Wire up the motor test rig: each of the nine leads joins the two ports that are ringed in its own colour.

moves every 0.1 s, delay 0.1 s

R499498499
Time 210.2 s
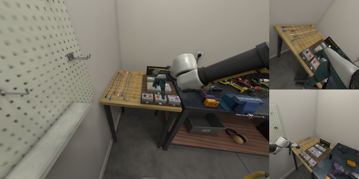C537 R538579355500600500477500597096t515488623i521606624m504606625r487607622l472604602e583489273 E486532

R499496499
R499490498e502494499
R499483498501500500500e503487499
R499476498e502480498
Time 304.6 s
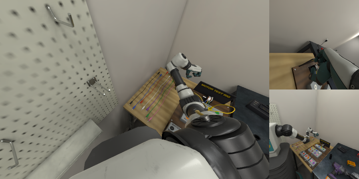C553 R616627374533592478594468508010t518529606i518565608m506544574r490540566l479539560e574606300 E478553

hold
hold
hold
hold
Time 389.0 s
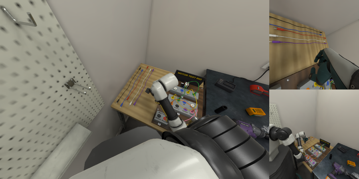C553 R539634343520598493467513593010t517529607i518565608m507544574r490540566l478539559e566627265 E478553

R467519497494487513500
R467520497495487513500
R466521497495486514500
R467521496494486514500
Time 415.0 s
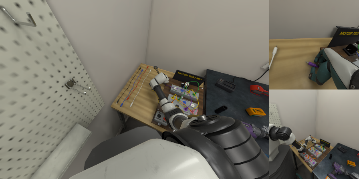C553 R565666401482592535589500545008t518530606i518564608m507543574r490540566l479539559e556621292 E478553

Rt500502500i501495500
Ri501495500
Rt500498500i500499500
Rt500501498i500497498m500500499r500500499
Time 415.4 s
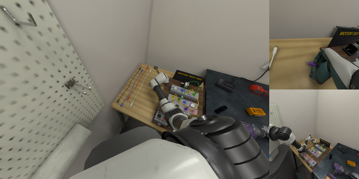C553 R565666401482592535589500545001t518534606i519557608m507543574r490540566l479539559e556621292 E478553

Rt500506496i501494496m500500497r500500497l501501498
Rt501510495i502492495
Rt500507497i501494497m500500497r500500497l501501497
R499496499t501508497i501493497m500500497r500500497
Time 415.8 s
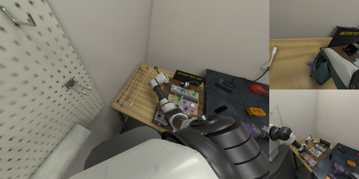C553 R565666401482592535589500545000t518535605i520556607m507543571r490540564l479540557e556621292 E478553

R501485499499499499500m500500497r500500497l500500498
R504471498498498497500t501506498i501494498m500500497r500500497l500500498
R507459496496495494500i501494497m500500497r500500497l500500498
R510454492493493492500m500500497l500501498
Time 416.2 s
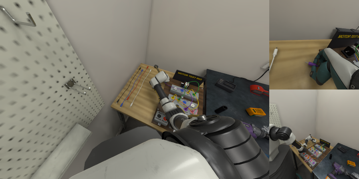C553 R566659400484593533588498547000t518535605i519556607m507543568r490540560l479540555e559620292 E478553

R513450490491492490500m500500497r500501497l500501498
R515450487491492489500t501508496i501492496l500501498
R517452484491491489500t501510495i501490495m500501498l500501498
R518454481491490489500t501512494i502489494r500501499
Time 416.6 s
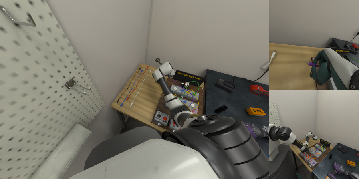C553 R571642396494598521583493556000t518535605i519556607m507543564r490541557l478541552e564617294 E478553

R519459477491491488500t502513493i503487493m500501499
R520464473491491487500t502515492i503486492m500501499r499502499
R519471470491492486500t502516491i503485490
R517477468492492486500
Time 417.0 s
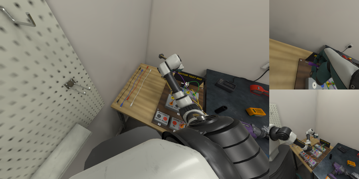C553 R581623385511599507571487569000t518535606i519555608m507545563r490542556l478542551e580611292 E478553

R514483468492493486500
R511488471493494487500
R506493482495497492500
R501497494498499497500t502515492i503487492
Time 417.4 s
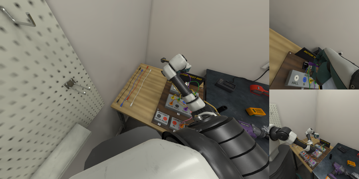C553 R588617373530595499561482577000t518535606i519555607m507545562r490543556l478542551e590607286 E478553

Rt501510495i502491495r500501499
Rt501507497i501493497
hold
hold
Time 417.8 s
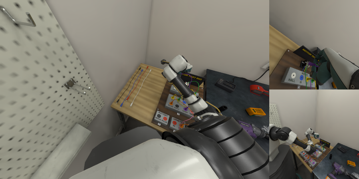C553 R588617372531595498560482578000t518535606i519555608m507545562r490543555l478542551e590607286 E478553

hold
hold
hold
B498502496
B492510484
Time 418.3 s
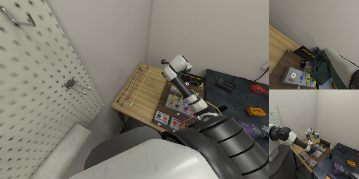C553 R588617372531595498561482578000t518535606i519556608m507545562r490543555l478542551e589607286 E478553

B485522468
B478533453
B474539443
R497496496 B472542439
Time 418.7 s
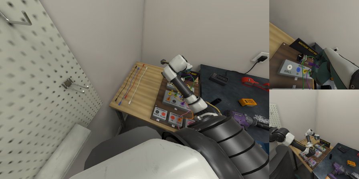C553 R587618370530595498561483578000t518535606i519556608m507545562r490543555l478542551e588607284 E478553

B473540442
B477534451
B484525463
B492513480
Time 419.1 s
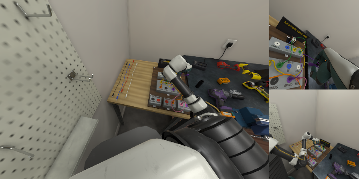C553 R588617373531595499560482577000t518535606i519556608m507545562r490543555l478542551e590607289 E478553

hold
hold
hold
hold
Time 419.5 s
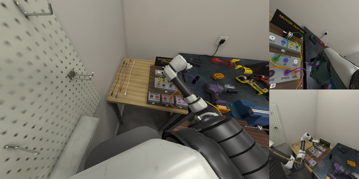C553 R589618373530595498561482578000t518535606i519556608m507545562r490543555l478542551e590607287 E478553

hold
hold
hold
hold
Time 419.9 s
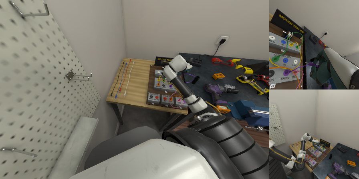C553 R588617372531595498561482578000t518535606i519556608m507545562r490543555l478542551e589607287 E478553

hold
R499499500
hold
hold
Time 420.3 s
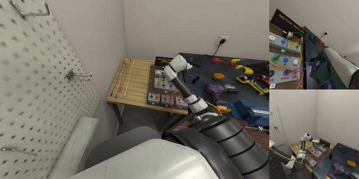C553 R588618372531595498561482578000t518535606i519556608m507545562r490543555l478542551e589607286 E478553

hold
hold
hold
R503498486497498494500
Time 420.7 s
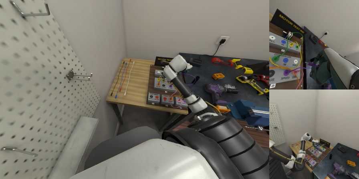C553 R588617372531595498561482578000t518535606i519556608m507545562r490543555l478542551e589607287 E478553

R507497472494495488500
R508498464492494484500
R508500463491494483500t501509496i502492495
R508504463491493484500t501510495i502490494
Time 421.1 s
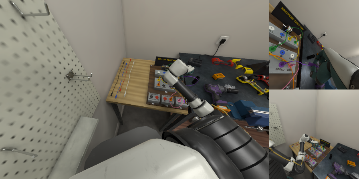C553 R591617361547588493552479583000t518535606i519556608m507545562r490543555l478542551e597605278 E478553

R508507464490493484500t502512494i503489493
R509512465490493485500t502514493i502488492
R509517468489492486500t502513494i503489493
R511524473489491487500t501510495i502491494
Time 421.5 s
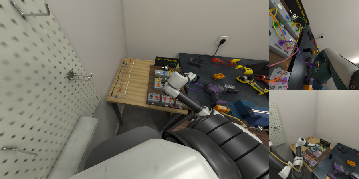C553 R597621346566574488538481591000t518535606i519555608m507545562r490543555l478542551e605599266 E478553

R511530478489490489500t501509496i502491495
R510534484489490492500t501507497i501493496
R509536490491491494500
R505533495494494496500
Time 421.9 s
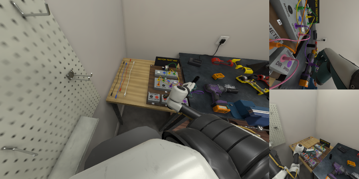C553 R602633337578561487522492597000t518535606i519555608m507545562r490543555l478542551e605600254 E478553

R501526497497497498500
R498516500
R498507500500499500500
R499501501
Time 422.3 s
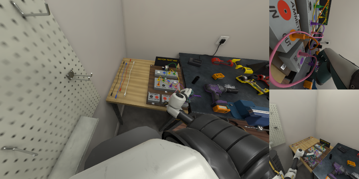C553 R603643336580559488518495598000t518535606i519555608m507545562r490543555l478542551e600606249 E478553

hold
R499499501
hold
R498499500
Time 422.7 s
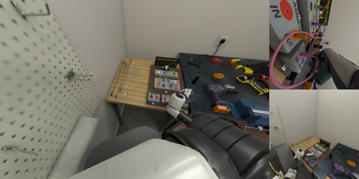C553 R603643336580559489517495598000t518535606i519555608m507545562r490543555l478542551e600606249 E478553

hold
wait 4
R498499501
hold
hold
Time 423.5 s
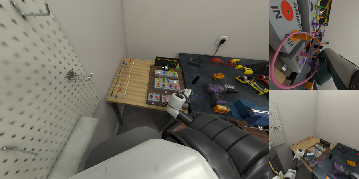C553 R603644336580559489517495598000t518535606i519555608m507545562r490543555l478542551e600606249 E478553

hold
R500500500502500500500t502508496
R500502500504500499500
R500503500504500499500
R499504500
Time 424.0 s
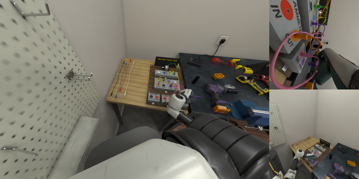C553 R604645336581559491517491598000t518535606i519555608m507545562r490543555l478542551e599607247 E478553

R499504500t500509495i502491495
R498504501
R497502501t501510495
R496502501t502511494i502489493
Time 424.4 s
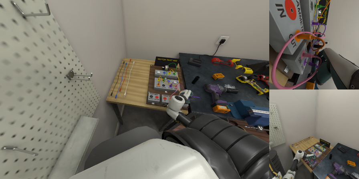C553 R604646336581559492517490598000t517535606i519556608m507545562r490543555l478542551e598608247 E478553

R495500501t502510495i502490494
R494499501
R493499501t502511494i501488493
R493500500t502513494
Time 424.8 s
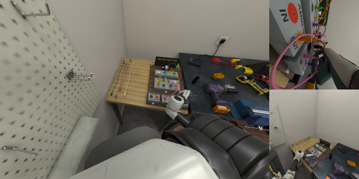C553 R602646337581559492517490598000t517536606i526556609m507545562r490543555l478542551e596610247 E478553

Rt503514493i498485490
Rt503513494i503486491
Rt503512494i503487492
Rt503508496i502490494
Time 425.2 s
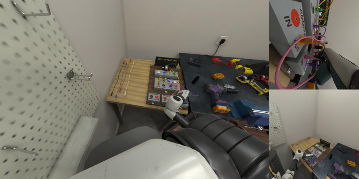C553 R601647336581559492517490598000t516536605i518556609m507545562r490543555l478542551e594612246 E478553

hold
Rt503508497
hold
hold
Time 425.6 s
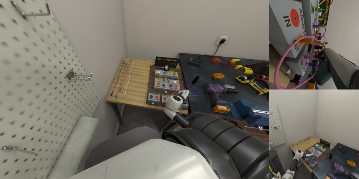C553 R601647337581559492517490598000t516535605i518556609m507545562r490543555l478542551e594611246 E478553

R499501501
hold
hold
Rt503511495i502489493
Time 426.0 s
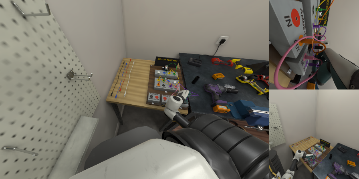C553 R601647337581559492517490598000t516535605i518556609m507545562r490543555l478542551e594612246 E478553

Rt503513494i503487492
Rt503514493i503485490
Rt504516492i504484489
Rt505520489i505481486r500500501
R498499501500501500500t505524485i505478482
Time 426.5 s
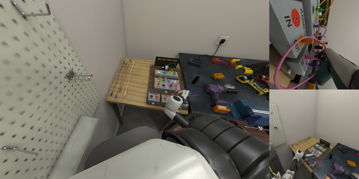C553 R601647337580559492517490598000t515535605i519555608m507545562r490543555l478542551e594612246 E478553

R499500501500502500500i506477482
R499501501499503500500t505523486i505478483r500500499
R499502500499504500500t505519489i504482487
R498504500499505500500t506521487i505480485
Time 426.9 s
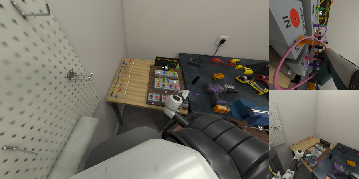C553 R601647337580559489520491597000t514536606i519555608m507545562r490543556l478542551e592613247 E478553

R499505500499506499500t507523485i505478483
R499505500499506499500t507524484i505477482
R499504500500505500500
R499504500
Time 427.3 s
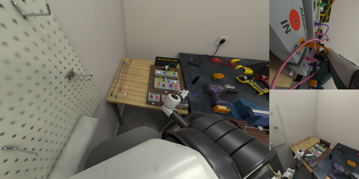C553 R601649337579558482528491596000t514536605i519556609m507545562r490543556l478542551e588617249 E478553

hold
hold
R499503499499501500500
hold
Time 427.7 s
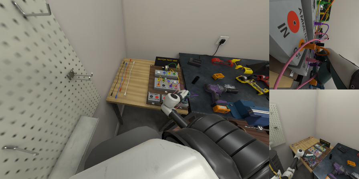C553 R601649337579559481529491595000t513536605i519556609m507545562r490543556l478542551e587617250 E478553

hold
hold
R499505499501498500500t508524484i506476481
R499506498503495499500
R499507497505491499500
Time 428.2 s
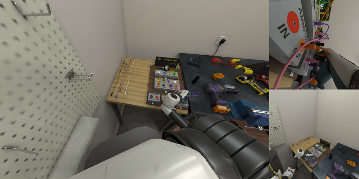C553 R601649337579558483528489595000t513536605i519556609m507545562r490543556l478542551e588617248 E478553

R499508497506488499500
R500508498503486499500
R500506499501486499500
R499504499500491500500
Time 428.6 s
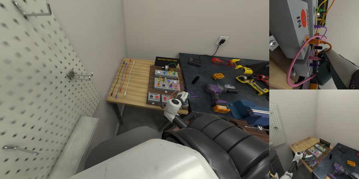C553 R601650337582558499514483598000t513537605i518556609m507545562r490543556l478542551e592612243 E478553

R499504499499496500500
R499504500499498500500
hold
hold
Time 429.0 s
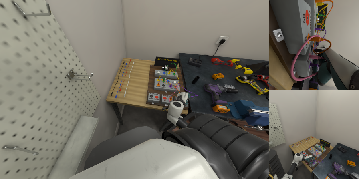C553 R601650337582557506505482598000t513537605i518556609m507545562r490543556l478542551e596608241 E478553

hold
hold
R500505500499502500500
R500505500499505500500
R500505501499509500500
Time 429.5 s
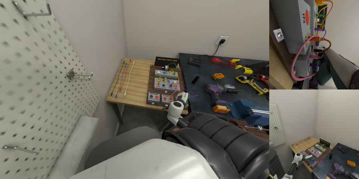C553 R601650337582558505507483598000t513537605i518556609m507545562r490543556l478542551e595610242 E478553

R500506501499512499500
R500506501499514499500
R500505501499514500500
R500505500499510500500
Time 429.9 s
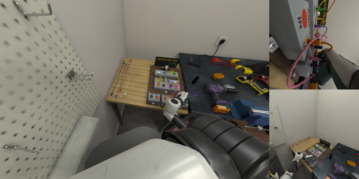C553 R602650337582557491523483596000t512537605i519556609m507545562r490543556l478542551e587617247 E478553

R499505500499505500500t509525483
hold
hold
hold
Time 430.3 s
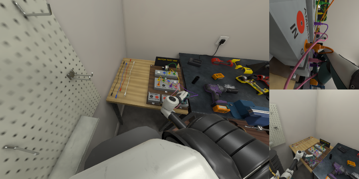C553 R601650337581557486529482594000t511537606i519556609m507545562r490543556l478542551e585618248 E478553

hold
hold
R500502499t509522485i505478483m500500501r500500501l500500501
R499500499t508512494i503489491m500499505r500500503l501499503
R499499500499501500500t506498500i500503498m500499506r500498507l501498507
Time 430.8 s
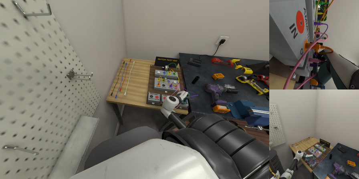C553 R601650337581557486529483594000t512537606i519555609m507545563r490543556l478542551e585618248 E478553

Rt505493501i499509499m500498507r500497508l500498505
Rt505492501i499510500m500498505r500498506
R499499500t503493501m500499504r500499504l500500502
Rt501498500i500502500m499501504r500500503
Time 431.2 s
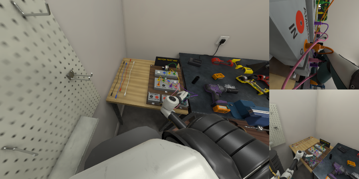C553 R601650336580557485530483594009t518529606i518565607m507542571r490540564l478539557e585618247 E478553

Rt500501500i500499500l501500502
Rr500500502
Rt499501500
R498497501
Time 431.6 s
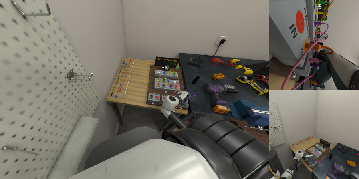C553 R601650336581557485530483594010t518529607i518565608m506543574r490540567l479539559e585618247 E478553

R492485502499499501500m500501501
R484472504
R478460506498496503500r500500499
R475455507496494505500
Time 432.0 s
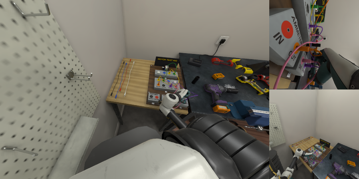C553 R596641337580559486527486595010t517529607i518565608m506544574r490540567l479539559e585619250 E478553

R472454508494491507500
R469458508493488509500
R466466508493486511500
R465474508494486511500
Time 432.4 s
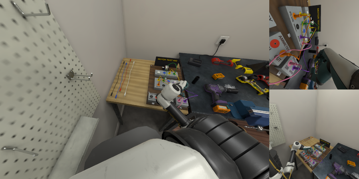C553 R585625340574566492515495599010t517529607i518565608m506544574r490540567l479539559e585618256 E478553

R465483509494486511500
R464489509493486512500
R464494509493485512500
R463497509493485512500
